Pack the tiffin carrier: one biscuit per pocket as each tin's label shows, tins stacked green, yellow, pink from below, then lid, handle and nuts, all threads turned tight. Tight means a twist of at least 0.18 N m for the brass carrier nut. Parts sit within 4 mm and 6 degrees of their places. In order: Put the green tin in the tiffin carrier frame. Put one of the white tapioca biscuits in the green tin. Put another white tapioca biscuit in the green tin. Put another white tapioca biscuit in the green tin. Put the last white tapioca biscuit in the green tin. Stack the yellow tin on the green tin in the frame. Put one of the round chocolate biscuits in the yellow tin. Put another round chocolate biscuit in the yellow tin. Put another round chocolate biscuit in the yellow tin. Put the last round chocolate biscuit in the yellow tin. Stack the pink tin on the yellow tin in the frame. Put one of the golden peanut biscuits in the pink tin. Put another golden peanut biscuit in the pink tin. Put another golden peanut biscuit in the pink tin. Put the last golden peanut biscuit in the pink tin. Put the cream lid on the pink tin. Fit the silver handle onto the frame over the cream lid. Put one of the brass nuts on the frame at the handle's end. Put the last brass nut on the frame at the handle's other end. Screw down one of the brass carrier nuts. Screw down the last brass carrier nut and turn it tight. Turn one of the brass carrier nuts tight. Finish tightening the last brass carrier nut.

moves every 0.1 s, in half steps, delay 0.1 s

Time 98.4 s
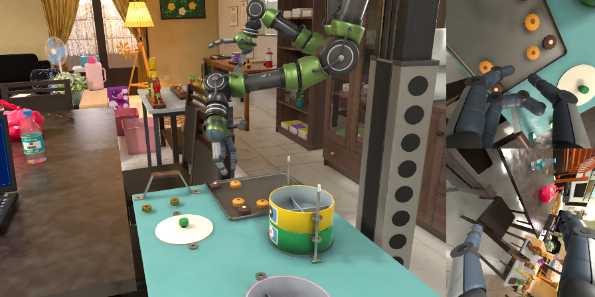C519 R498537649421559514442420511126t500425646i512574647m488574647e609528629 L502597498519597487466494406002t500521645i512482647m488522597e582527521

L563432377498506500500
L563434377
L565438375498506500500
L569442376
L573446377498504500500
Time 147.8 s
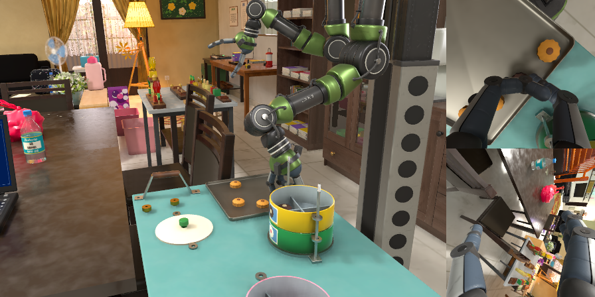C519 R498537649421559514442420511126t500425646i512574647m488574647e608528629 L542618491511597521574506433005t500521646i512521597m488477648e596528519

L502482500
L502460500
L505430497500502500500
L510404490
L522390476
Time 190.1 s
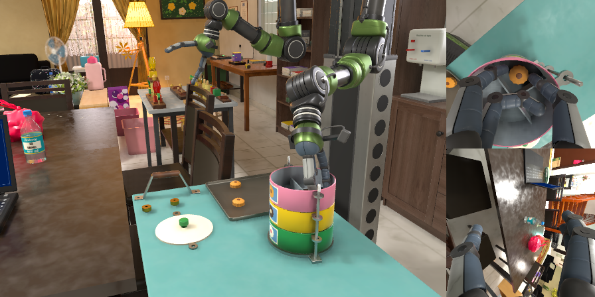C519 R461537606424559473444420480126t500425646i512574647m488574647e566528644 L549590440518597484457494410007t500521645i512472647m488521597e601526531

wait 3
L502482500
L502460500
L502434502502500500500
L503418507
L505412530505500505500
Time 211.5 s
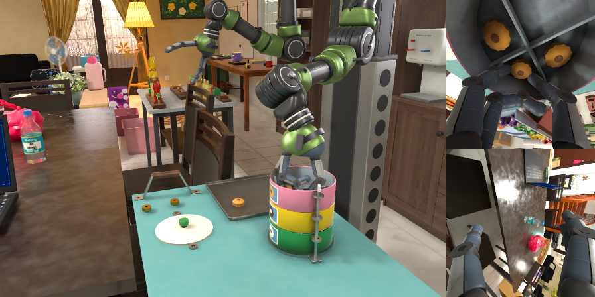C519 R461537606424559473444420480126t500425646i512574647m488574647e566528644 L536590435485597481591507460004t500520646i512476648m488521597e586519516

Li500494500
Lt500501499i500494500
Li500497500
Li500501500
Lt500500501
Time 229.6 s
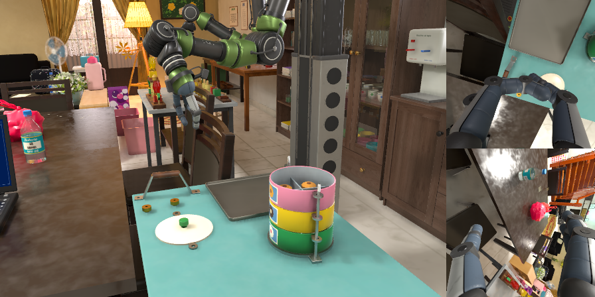C519 R434537671420559494441419495126t500425646i512574647m488574647e545528681 L480566502517597517550506414007t500521646i512522598m488472646e534521554

hold
hold
hold
hold
hold
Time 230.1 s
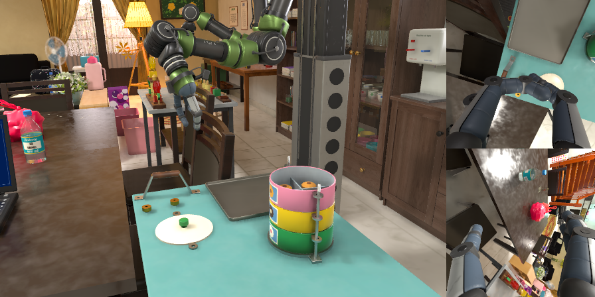C519 R431538672420560493440420495126t500425646i512574647m488574647e544528681 L477566504518597516550505413007t500521646i512522598m488472646e533521554

hold
hold
hold
hold
hold
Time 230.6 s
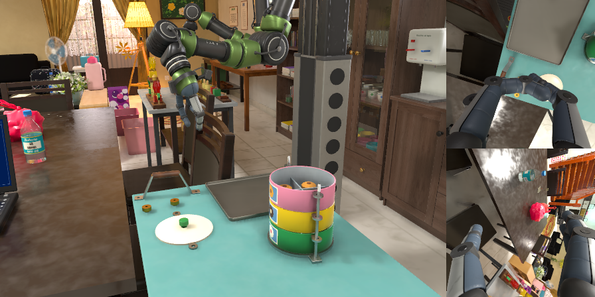C519 R433537671420559494441419495126t500425646i512574647m488574647e544528681 L479566503517597517550506414007t500521646i512522598m488472646e533521554

R503502503 L502502502
R506514501e500516500 L506514501e500516500
R504532499e498534500 L506532499e498534500
R502552500e498550500 L504552501e498550500
R500564500e500558500 L500564500e498556500
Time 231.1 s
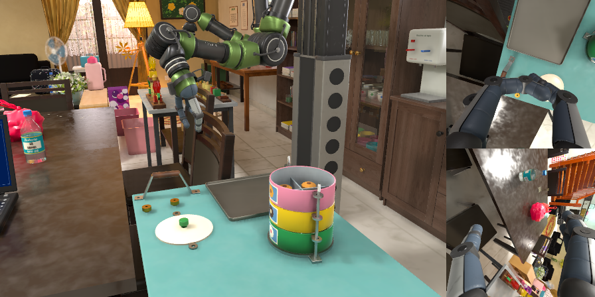C519 R433540671420559494441420495126t500425646i512574647m488574647e544531681 L479569503517597517550506414007t500521646i512522598m488472646e533525554

R500566502e502558500 L500566502e498558500
R502560502e500558500 L500558502e498558500
R503544503e494554499 L502542500e498554500
R504524501
hold
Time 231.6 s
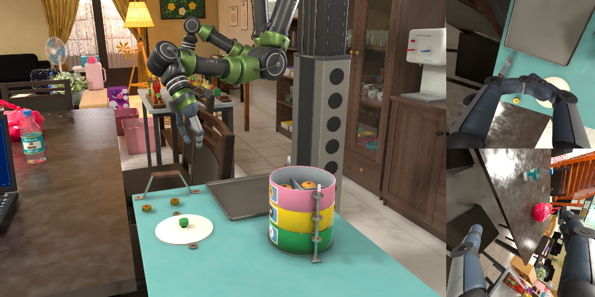C519 R432552672420559494441420495126t500425646i512574647m488574647e545542681 L478580503517597517550506414007t500521646i512522598m488472646e533535554

hold
hold
L502500502
hold
hold
L488498489494500509500t500506500i500473540m500503500
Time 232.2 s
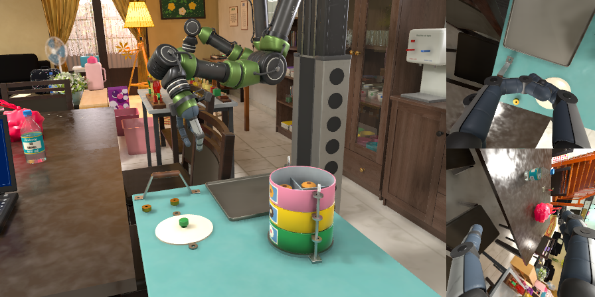C519 R432552671420559494441420495126t500425646i512574647m488574647e544543681 L478581503517597517550506414007t500521646i512522598m488472646e533536554

L469498474487496520500i500455548
L444500456481484537500i500462536m500502500
L427504444478470550500i500475512
L418506438478456559500i500487505
L416506438479446563500
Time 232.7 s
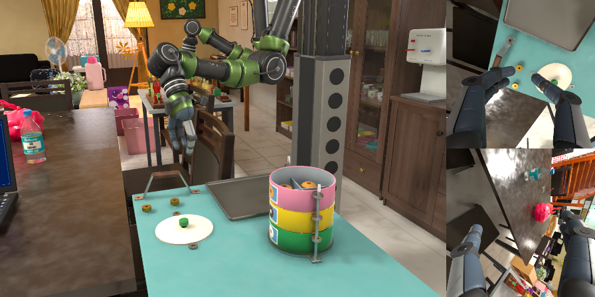C519 R432552671420559494441420495126t500425646i512574647m488574647e544543681 L468581495494600506558509419032t500527646i512480644m488474646e533535553

L418502438483440566500i500495502
L424498438485436564500
L432494437490434563500
L441490437494432562500
L451488435496430561500
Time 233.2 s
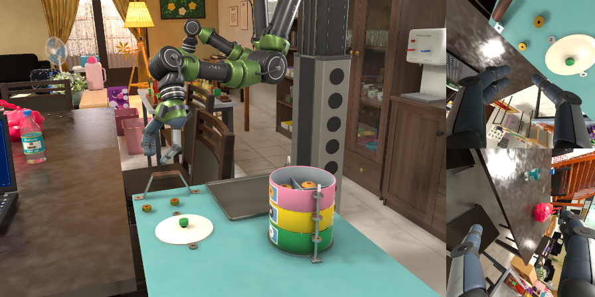C519 R432552671420559494441420495126t500425646i512574647m488574647e544543681 L452581482456589486579531447035t500527646i512475646m488474646e533535550

L459486435499430559500
L468486435503428558500
L476484435506428557500
L487484433508426555500
L496486436510426554500
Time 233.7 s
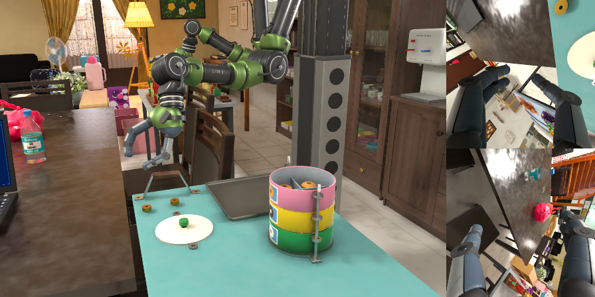C519 R432552671420559494441420495126t500425646i512574647m488574647e544543681 L445579469438568461577562485035t500527646i512475646m488474646e533534548

L505488435511424552500
L512492437513424550500
L518496440516424549500
L525498444517424549500
L530504447520424548500
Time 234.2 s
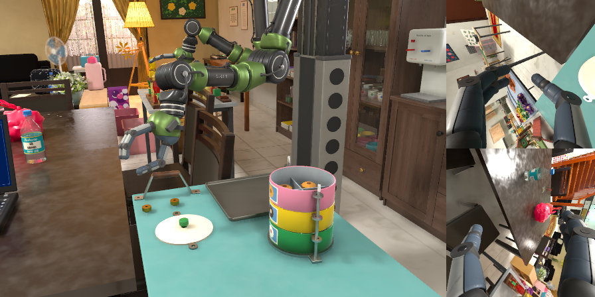C519 R432552671420559494441420495126t500425646i512574647m488574647e544543681 L447577456444552436550583524035t500527646i512475646m488474646e534534546

L536508451522424546500
L541512456525424545500
L544516461525424543500
L546520468527424543500
L547526472529424542500
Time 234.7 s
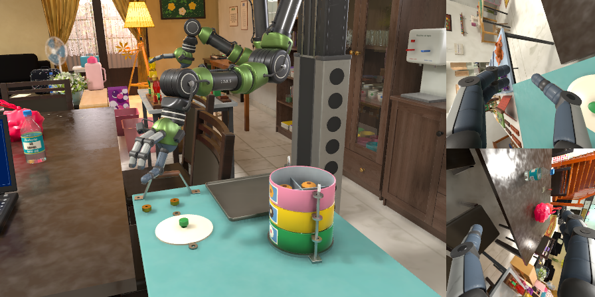C519 R432552671420559494441420495126t500425646i512574647m488574647e544543681 L455579447466550420504586552035t500527646i512475646m488474646e534533544

L550530479530422540500
L551534483532424540500
L549538491534424539500
L550540497534424539500
L546542504537424537500
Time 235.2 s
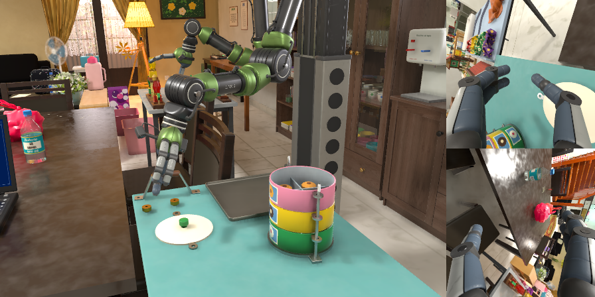C519 R432552671420559494441420495126t500425646i512574647m488574647e544543681 L464587444492561421455568557035t500527646i512475646m488474646e535532541

L543542510537424535500
L538544515539426536500
L534544520539426536500
L529544525541426536500
L526544531543426535500
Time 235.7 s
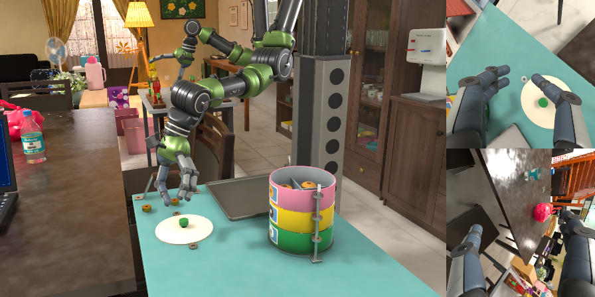C519 R432552671420559494441420495126t500425646i512574647m488574647e544543681 L472596447510579440417540539035t500527646i512475646m488474646e536532539

L519542533543428535500
L514540538546428533500
L507538541546428533500
L503534542546428533500
L499532541546430531500
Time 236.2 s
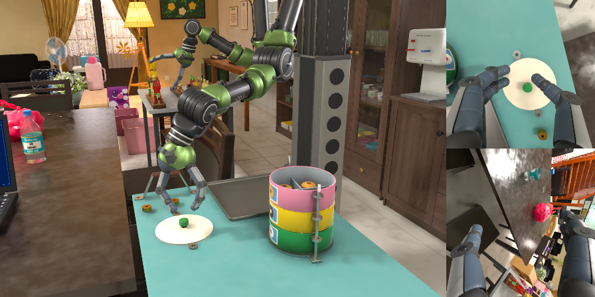C519 R432552671420559494441420495126t500425646i512574647m488574647e544543681 L474604454512595472401513501035t500527646i512475646m488474646e537531537

L493530537544434531500
L493526531539446525500
L492524525530458519500
L496514516518474512500
L498508510
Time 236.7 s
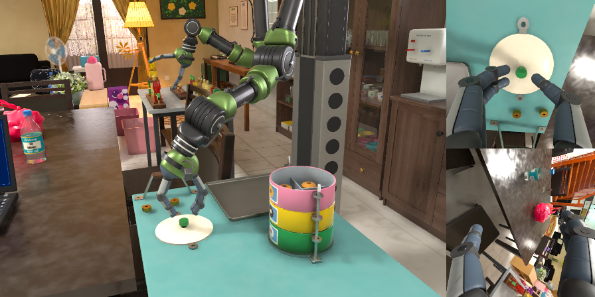C519 R432552671420559494441420495126t500425646i512574647m488574647e544543681 L473610460501600499405501468035t500527646i512475646m488474646e537530534

hold
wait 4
L501498504
hold
hold
hold
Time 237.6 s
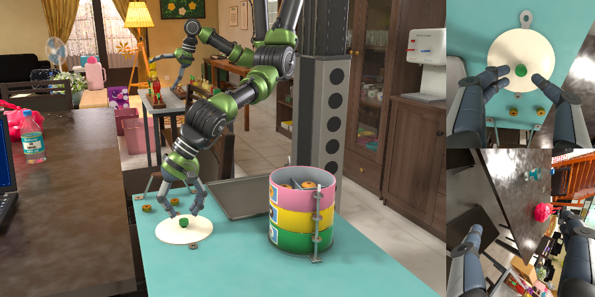C519 R432552671420559494441420495126t500425646i512574647m488574647e544543681 L472610461500600500406500466035t500527646i512475646m488474646e537530535

hold
L502510502
L502522500
L502532500
L502534498
L502526500
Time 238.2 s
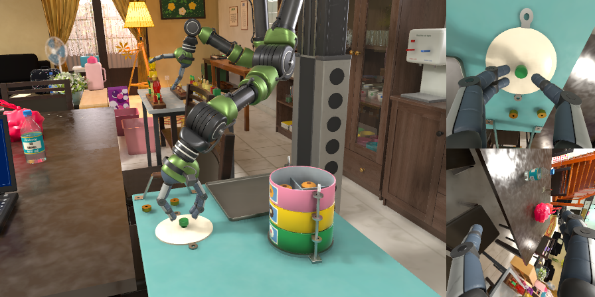C519 R433552671420559494441420495126t500425646i512574647m488574647e544543681 L472613461500600500406500466035t500527646i512475646m488474646e536530534

hold
hold
hold
hold
L502500502t500495500i500504500m500504500
L502502502i500505500
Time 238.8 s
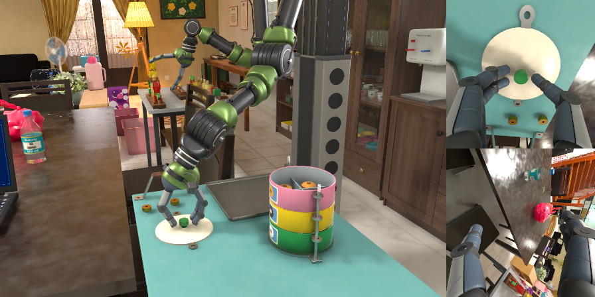C519 R433552671420559494441420495126t500425646i512574647m488574647e544543681 L473617461500600500406500466035t500527646i512475646m488474646e535529532

Lt500495500m500504500
Lt500494500i500505500m500504500
Lt500495500i500505500m500504500
Lt500499500i500505500m500504500
Li500505500m500504500
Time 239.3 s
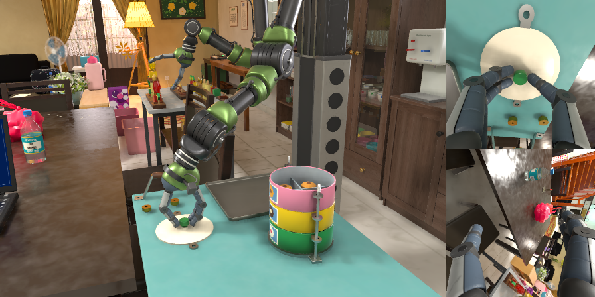C519 R432552671420559494441420495126t500425646i512574647m488574647e544543681 L472617461500600500406500466020t500518646i512482647m488481646e535528532

Li500501500m500504500
Li500499500m500504500
Lm500504501
Lt500498500i500501500m500499500
Lt500494498i500505499m500503499
L502494500t500491497i500507498m500505498
L502480500i500507498m500506498
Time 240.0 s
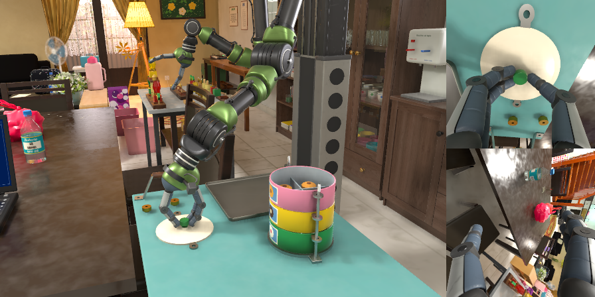C519 R432552671420559494441420495126t500425646i512574647m488574647e544543681 L472617461500600500406500466017t500519646i512484647m488485647e535528532

L504458501t500491497i500508497m500507497
L506426501500502500500t500490496i500509496m500508496
L512398501500504500500m500508497
L525378498t500488495i500510496m500508497
L538372494500506500500t500487495i500512496m500509497
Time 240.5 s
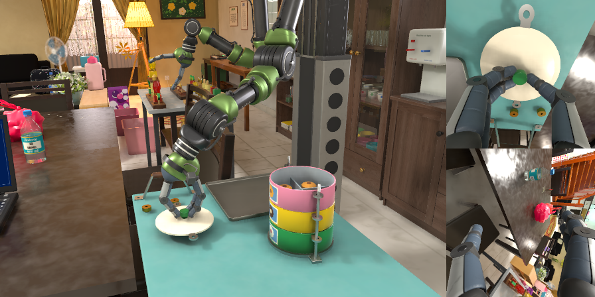C519 R432552671420559494441420495126t500425646i512574647m488574647e544543681 L473606460500600500405500467014t500517645i512485646m488486646e539532536

L558374491t500486494i500513495m500511496
L571380487500506500500
L588392485502506500500
L601402482502506500500i500514495
L614416479500506500500
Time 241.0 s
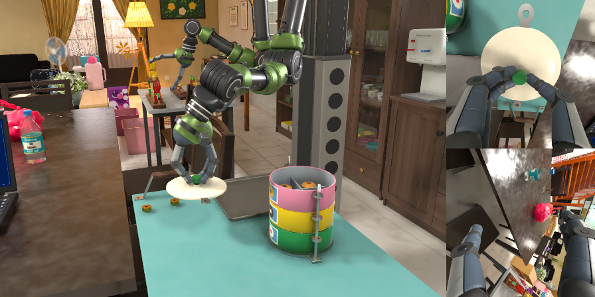C519 R432552671420559494441420495126t500425646i512574647m488574647e544543681 L485584458499600500404499471013t500516644i512485646m488486646e546534538

L620428476500508498500
L625438475500508498500
L629444476500508498500
L629448476500506500500
L631450476500506500500
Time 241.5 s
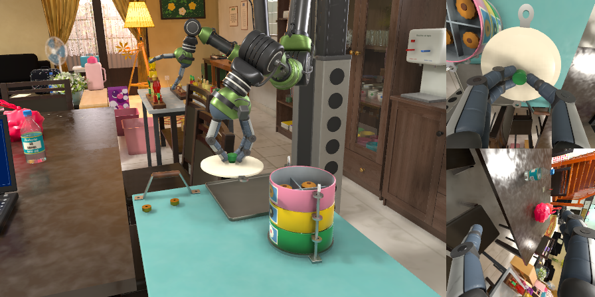C519 R433552671420559494441420495126t500425646i512574647m488574647e544543681 L508571453500600500403500475013t500516644i512485646m488486646e553535537

L633456475500506500500
L633464475500506498500
L629484476500506498500
L616504479
L586524485500504500500
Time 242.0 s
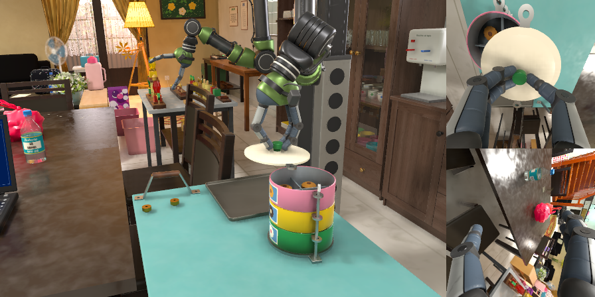C519 R433552671420559494441420495126t500425646i512574647m488574647e544543681 L533565448500600500402500479013t500516644i512485646m488486646e561534534

L555534492
L527528498
hold
hold
L503500503
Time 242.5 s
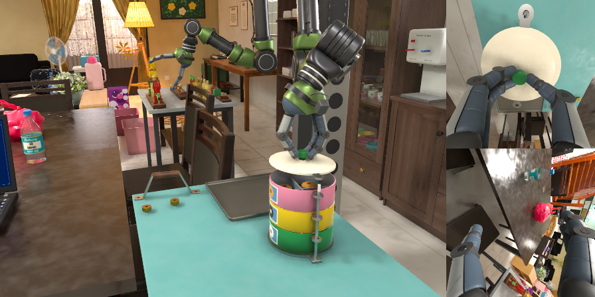C519 R432552671420559494441420495126t500425646i512574647m488574647e544543681 L541570447500600500402500481013t500516644i512485646m488486646e563535534

hold
hold
L500502500499500496500
L500504500499500494500
L498506498500500492500
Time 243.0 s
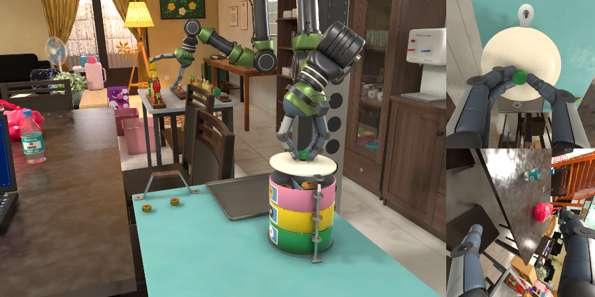C519 R433552671420559494441420495126t500425646i512574647m488574647e544543681 L542570447501600500402501480013t500516644i512485646m488486646e563535534

L498508498499500494500
L500512500
L502516502
L502520502
L502522502
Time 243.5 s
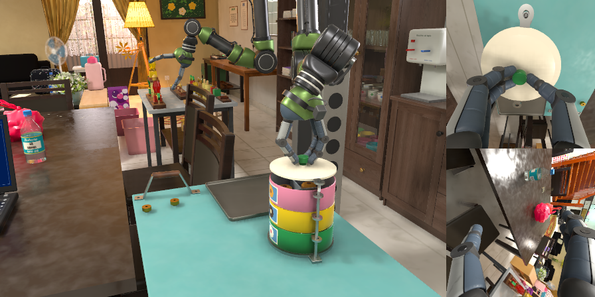C519 R432552671420559494441420495126t500425646i512574647m488574647e544543681 L541573446504600500402504480013t500516644i512485646m488486646e562535534

L502524502
L502524502t500487495i500515494
hold
L502508502
hold
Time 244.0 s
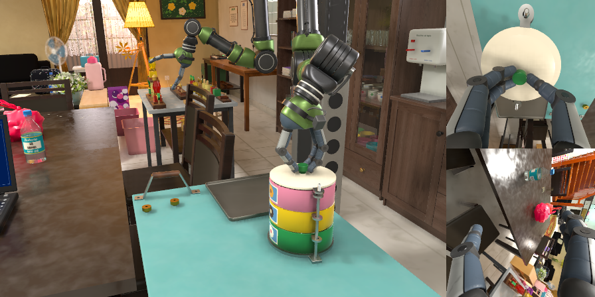C519 R432552671420559494441420495126t500425646i512574647m488574647e544543681 L541578446504600500402504480013t500516644i512485646m488486646e562535535

hold
Lt500490497i500511496m500508498
Lt500497499i500504499m500503499
Lt500501500i500499500m500499500
Lt500502500i500498500m500498500
Lt500503500i500497500m500497500
Lt500504500i500496500m500496500
Lt500505500i500494500m500492500
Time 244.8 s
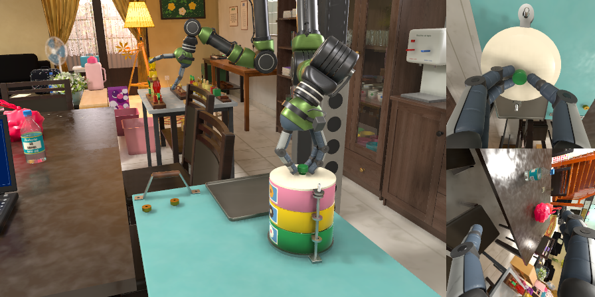C519 R432552671420559494441420495126t500425646i512574647m488574647e544543681 L541578446504600500402504480021t500521645i512481647m488483646e562535535

hold
Li500497500m500496500
hold
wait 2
L502480502500502498500t500501501i500499500m500499500
L497464505
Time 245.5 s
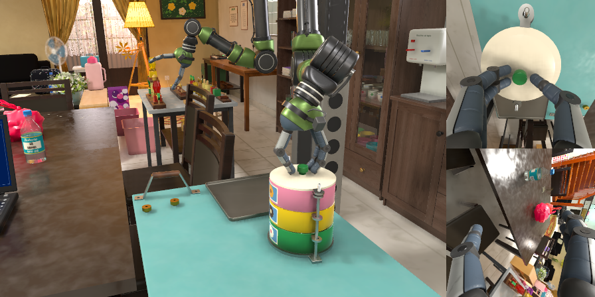C519 R433552671420559494441420495126t500425646i512574647m488574647e544543681 L541578446504600500402504480030t500524645i512477647m488477646e562535535

L482454514500510500500m500499500
L464458531500516500500m500499500
L437472551500528502500
L415490569500538502500
L402504580500544502500
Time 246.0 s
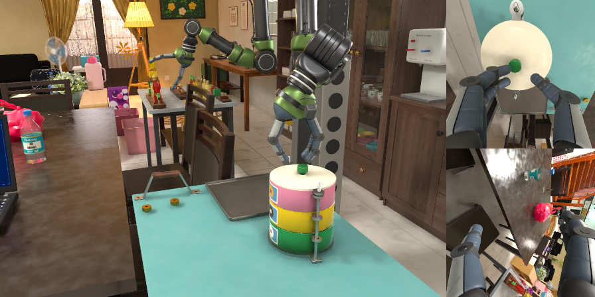C519 R433552671420559494441420495126t500425646i512574647m488574647e544543681 L535571450504600499401504490032t500525646i512476647m488476646e560536537

L397514583502548502500
L399520582502550502500
L404522579502550502500
L407524575502550502500
L409524574502550502500
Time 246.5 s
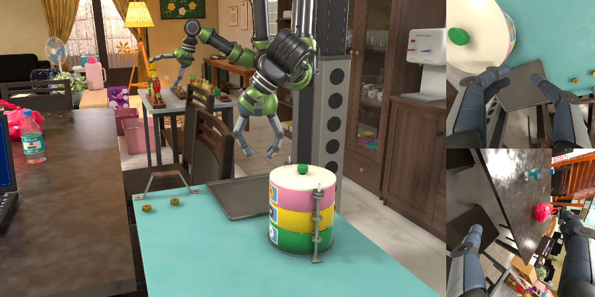C519 R432552671420559494441420495126t500425646i512574647m488574647e544543681 L516574465503600498402503522032t500525646i512476647m488476646e555538543

L410524572502552502500
L412524572502552502500
L412522570502552502500
L412522570502550502500
L412522570502550500500
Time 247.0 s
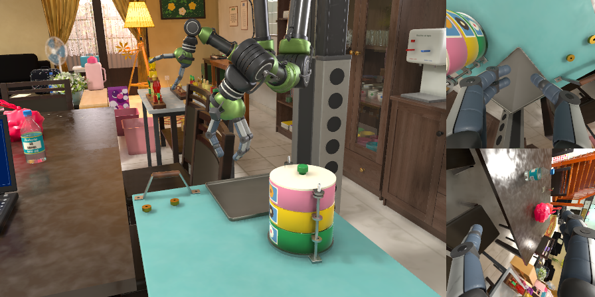C519 R432552671420559494441420495126t500425646i512574647m488574647e544543681 L498579478502600498415502553032t500525646i512476647m488476646e550538546

L412522570502550500500
L412522570502550500500
L410524572502550502500
L407524573502550502500
L405526575502550502500
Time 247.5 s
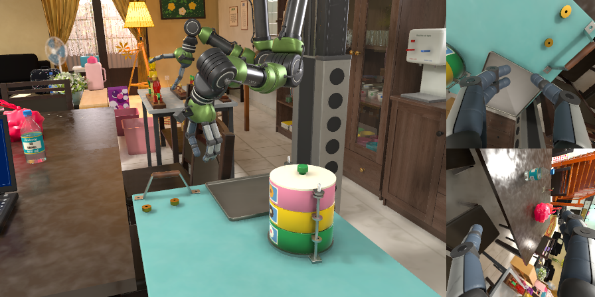C519 R432552671420559494441420495126t500425646i512574647m488574647e544543681 L483584490501600499435502576032t500525646i512476647m488476646e545537546

L403528576502550502500
L402532578502550500500
L402540578502548500500
L407546573502544500500
L429548558502536500500
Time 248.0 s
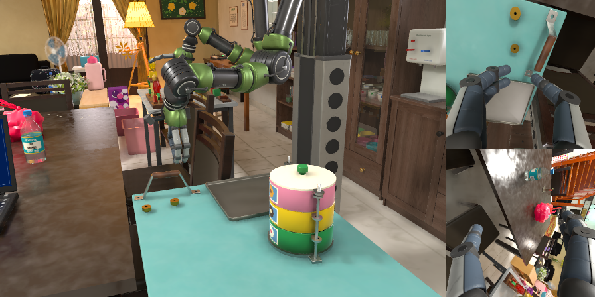C519 R432552671420559494441420495126t500425646i512574647m488574647e544543681 L462591505501600499466501594032t500525646i512476647m488476646e531533546

L452544540502526502500
L474530523502516502500
L489518512
hold
hold
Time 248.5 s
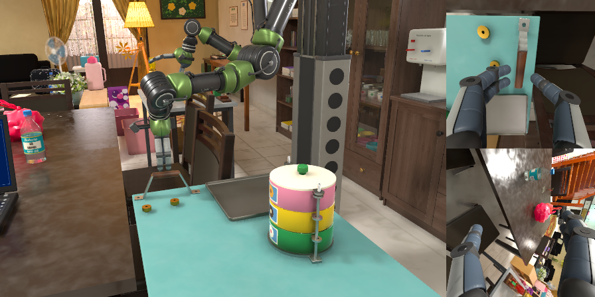C519 R432552671420559494441420495126t500425646i512574647m488574647e544543681 L453598511500600500480500598032t500525646i512476647m488476646e526530545

hold
hold
L500514500
L498528498
L498540498
L498542498
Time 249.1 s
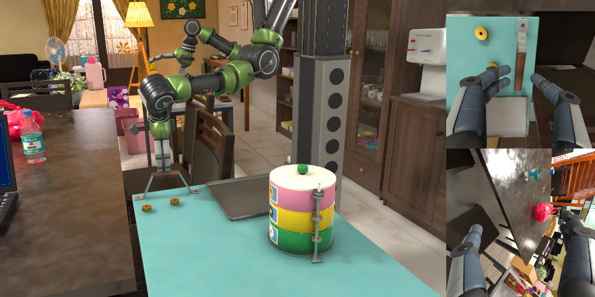C519 R432552671420559494441420495126t500425646i512574647m488574647e544543681 L453600511500600501480499598032t500525646i512476647m488476646e525529544

L500530498
hold
hold
hold
hold
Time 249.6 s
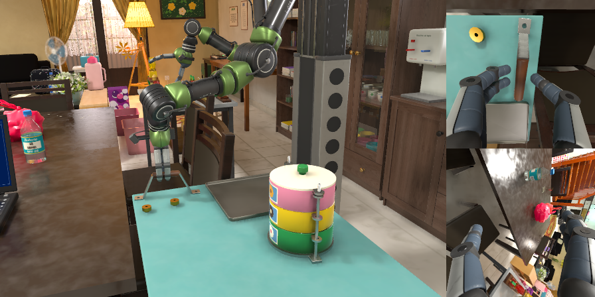C519 R432552671420559494441420495126t500425646i512574647m488574647e544543681 L453605511500600500480500598032t500525646i512476647m488476646e524529543

L502502502t500495500i500505500m500504500
L502504502t500494500m500505500
Lt500494500i500505500
Lt500494500i500505500m500505500
Lt500494500i500505500m500505500
Lt500494500i500505500m500505500
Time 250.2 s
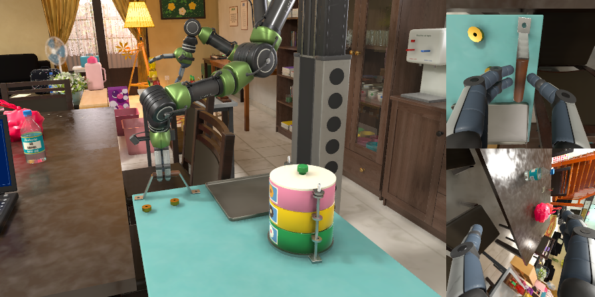C519 R432552671420559494441420495126t500425646i512574647m488574647e544543681 L453606511500600500480500598018t500517646i512482647m488481647e524528543

Lt500494500i500506500m500505500
Lt500497499i500502499m500501500
Lt500492496i500506497m500505498
Lt500486493i500510495m500509496
Lt500483492i500514495m500513495
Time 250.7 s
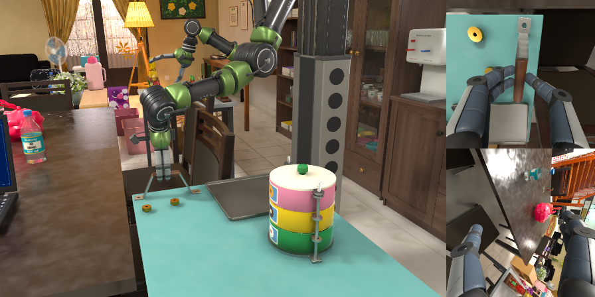C519 R432552671420559494441420495126t500425646i512574647m488574647e544543681 L453606511500600500480500598012t500513645i512484647m488484647e524528543

hold
L502494500t500485493
L502480500498498500500
L507462495498496500500
L521442478500486500500
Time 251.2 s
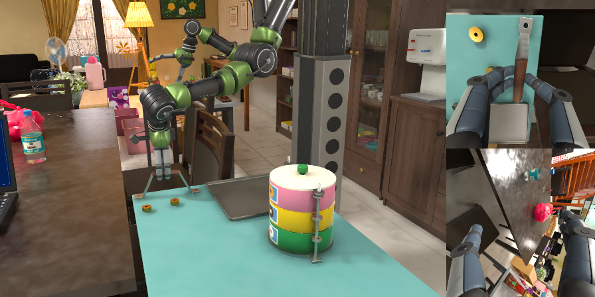C519 R432552671420559494441420495126t500425646i512574647m488574647e544543681 L453604511500600500479500598011t500513645i512484647m488484646e524529544

L541428456500476500500
L558426433500466500500
L574428416500458500500
L581434408500454500500
L583440404500452500500
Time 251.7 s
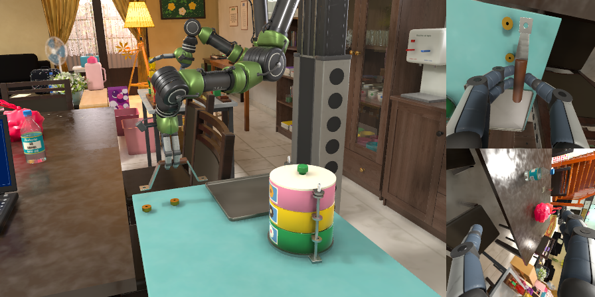C519 R433552671420559494441420495126t500425646i512574647m488574647e544543681 L463591499500600500459500591011t500513645i512484647m488484646e533532543

L583444406500450500500
L582448410500450500500
L583452414500450500500
L585452417500450500500
L586452421500450500500
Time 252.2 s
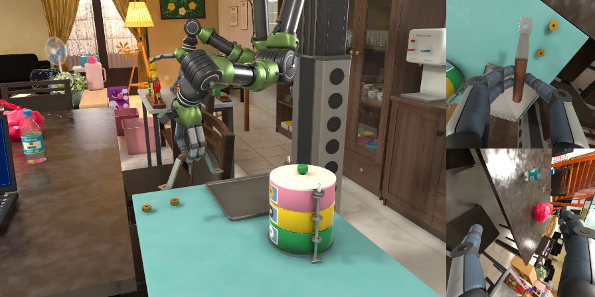C519 R432552671420559494441420495126t500425646i512574647m488574647e544543681 L479582481499600500432499573011t500513645i512484647m488484646e541533539

L587452425500448500500
L588452430498448500500
L589454432498448498500
L593454435500450498500
L596454438500450500500
